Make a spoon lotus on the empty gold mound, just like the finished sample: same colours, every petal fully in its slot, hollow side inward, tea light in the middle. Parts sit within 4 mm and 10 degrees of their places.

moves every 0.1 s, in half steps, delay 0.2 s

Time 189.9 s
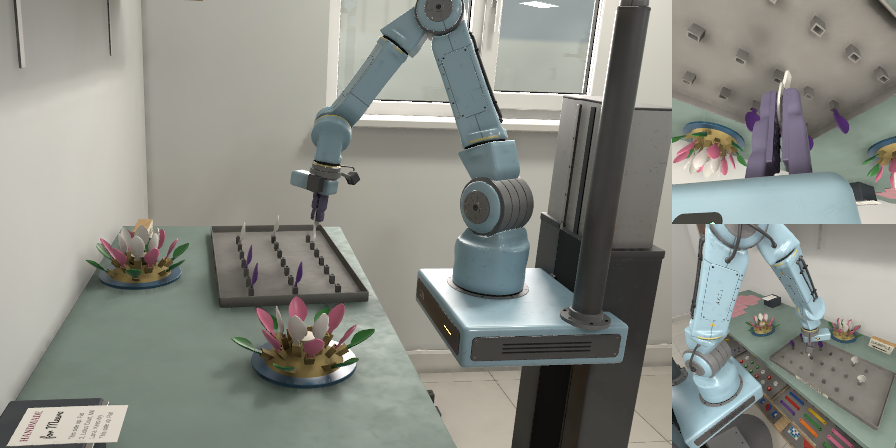C515 R495601602488599498580508440003e554488605

R507484372491560492500e492492442
R507486372491558492500
R506488370491558492500
R504490370491560492500
R502494371493560492500
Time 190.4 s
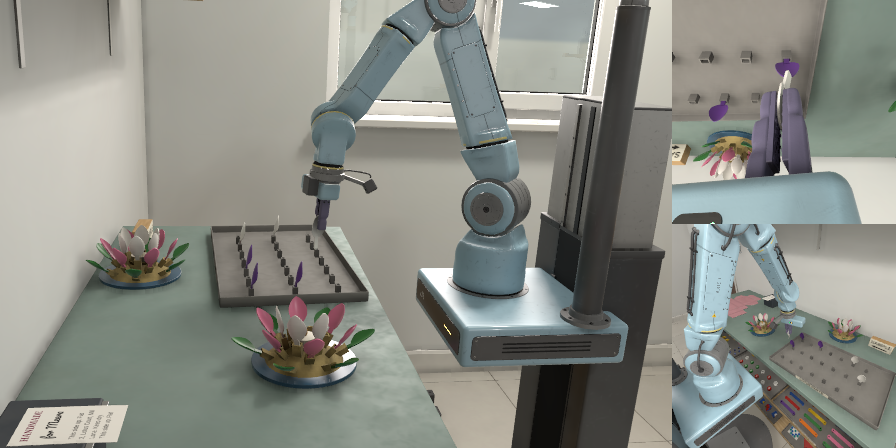C515 R497595563493600495532497405003e552484584

R504498370493558492500
R503502373493558492500
R505506372495558491500
R502518377495552491500
R501532388496542493500
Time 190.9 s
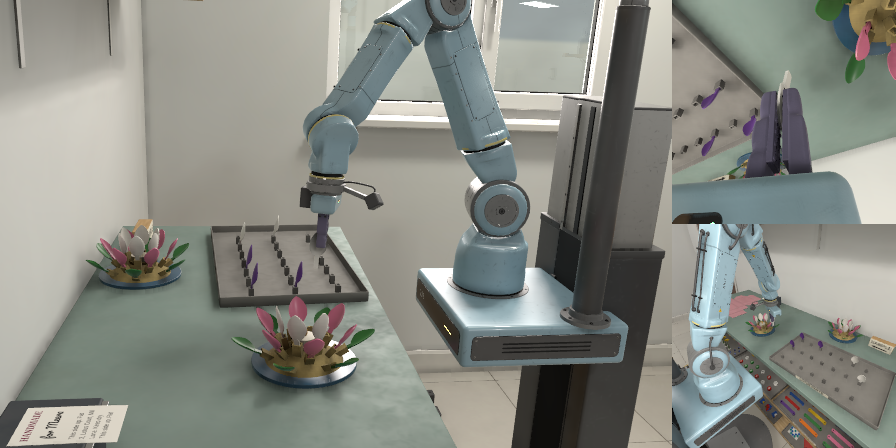C515 R499594532497600492481492402003e546486571

R500538416497528497500e457532447
R500538448499514498500
R499528477
R498514494
hold
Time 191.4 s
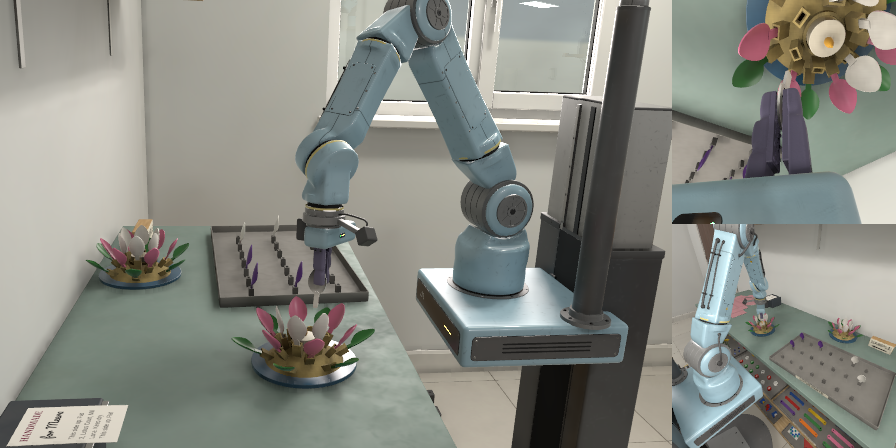C515 R499603505500600491450492414003e535495555

hold
hold
R499512496
R496524493499502498500
R496528493
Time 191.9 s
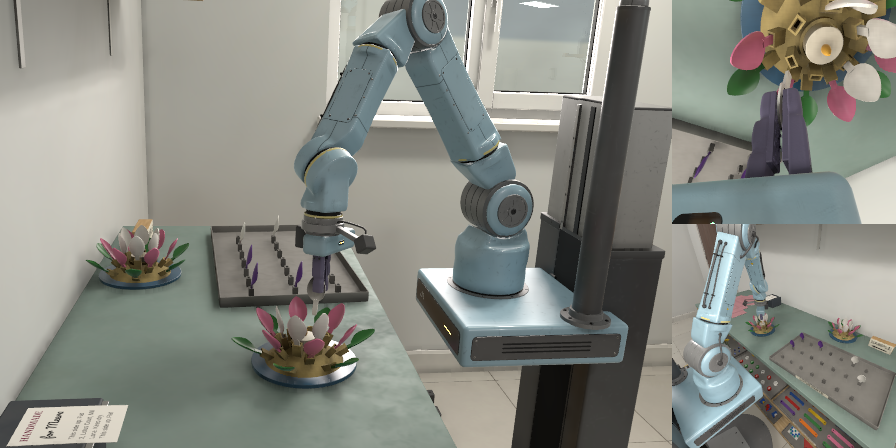C515 R499604505500600491450492414003e534495554

R498526494500500500500
R501522496
R499518496
R499514496
R499510498
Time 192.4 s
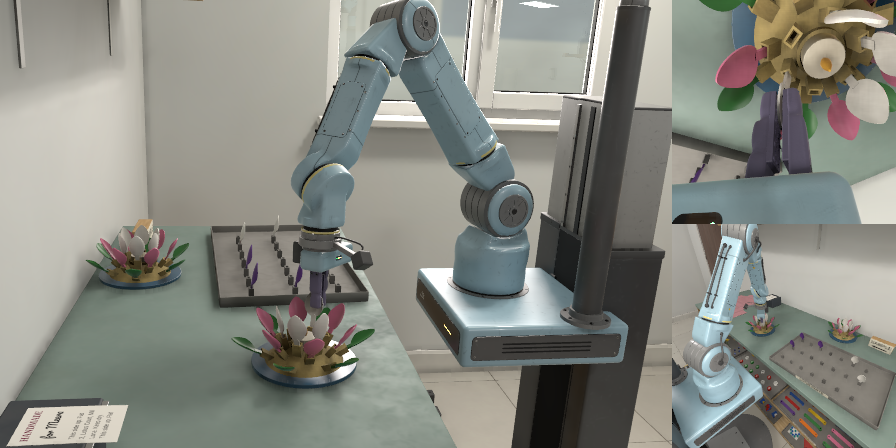C515 R498611503500600491449492414003e530499551

hold
R500502500
hold
hold
R500502500500500500513
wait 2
